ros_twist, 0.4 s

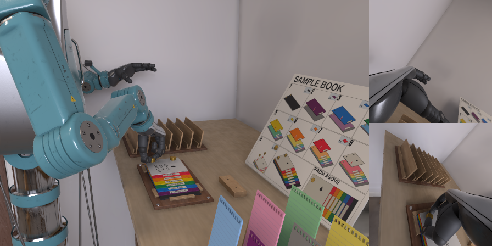R 319 -31 27, -1 0 -100, 77 64 0, 4, tips 18 33 106, 18 59 107, 6 45 63. L 346 293 241, 54 -84 -6, -80 -49 -34, 96, tips 15 12 123, 21 -106 124, 4 -106 125. Base. Camera 151 -943 384, 27 93 -25, 96 -28 -1

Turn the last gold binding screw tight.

right_twist: {linear: {x: 0.000, y: -0.003, z: 0.000}, angular: {x: 0.02, y: 0.00, z: -0.70}}
right_gripper: {position: 0.000}
right_thumb: {thumb_x: 0.000, thumb_y: 0.000, thumb_z: 0.000}
right_index: {index_x: 0.000, index_y: 0.000, index_z: 0.000}
right_middle: {middle_x: 0.000, middle_y: 0.000, middle_z: 0.000}
left_twist: {linear: {x: 0.000, y: 0.000, z: 0.000}, angular: {x: 0.00, y: 0.00, z: 0.00}}
left_gripper: {position: 0.096}
left_thumb: {thumb_x: 0.000, thumb_y: 0.000, thumb_z: 0.000}
left_index: {index_x: 0.000, index_y: 0.000, index_z: 0.000}
left_middle: {middle_x: 0.000, middle_y: 0.000, middle_z: 0.000}
cmd_vel: {linear: {x: 0.000, y: 0.000}, angular: {z: 0.000}}
